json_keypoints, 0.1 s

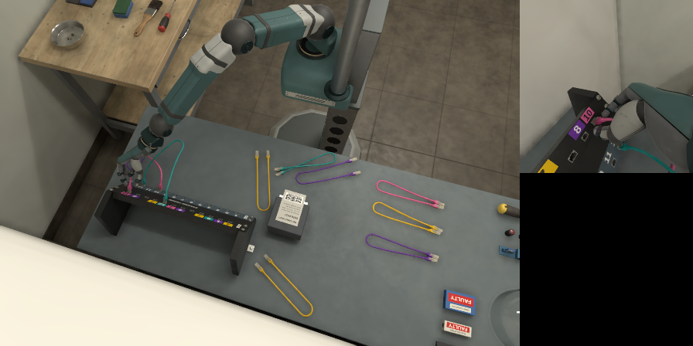R 520 673 988, -14 73 -67, 99 11 -8, 11, tips 15 29 124, 15 66 125, 6 43 76. Base. Camera -74 930 2090, 16 -35 -93, -95 -30 -5
{"arm": {"points": [535.9, 585.4, 1068.5, 504.4, 670.9, 988.8, 534.9, 674.4, 986.5], "thumb": [15.0, 28.7, 124.4], "index": [15.5, 65.5, 125.2], "middle": [5.8, 43.4, 75.8]}, "base": [0.0, 0.0, 0.000]}

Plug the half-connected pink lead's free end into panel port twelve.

{"arm": {"points": [539.0, 593.2, 1072.9, 504.6, 672.1, 987.9, 534.9, 676.2, 984.9], "thumb": [15.1, 28.9, 124.4], "index": [15.4, 65.0, 125.1], "middle": [5.7, 44.3, 76.8]}}
